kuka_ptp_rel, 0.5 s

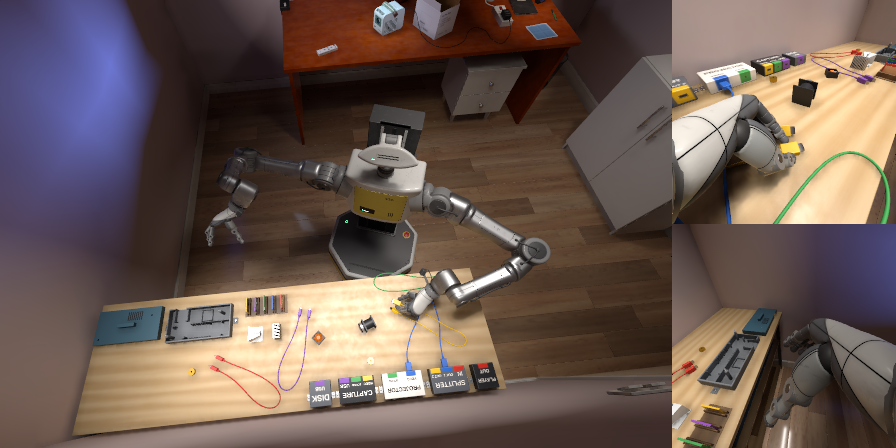R joints -10 86 49 118 -117 98 -82, 465 -540 244, 55 15 -82, 25 -97 0, 104, tips 9 -10 133, 25 112 135, 6 113 135, -11 113 131. L joints 35 82 -42 128 -108 37 -116, 469 175 16, -8 -57 -82, -99 12 1, 7, tips 16 -34 134, 17 -67 135, 7 -48 72, -11 -45 64. Torso joints 453. Base. Camera 806 35 1335, -43 -15 -89, -26 96 -3

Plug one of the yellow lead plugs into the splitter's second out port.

L: GRIP(0.0)
L: SET_thumb({thumb_x 2.1, thumb_y -19.9, thumb_z -9.0})
L: SET_index({index_x 3.6, index_y 20.1, index_z -8.1})
L: SET_middle({middle_x 0.2, middle_y -0.1, middle_z -2.5})
L: SET_ring({ring_x 0.0, ring_y -1.0, ring_z -1.9})
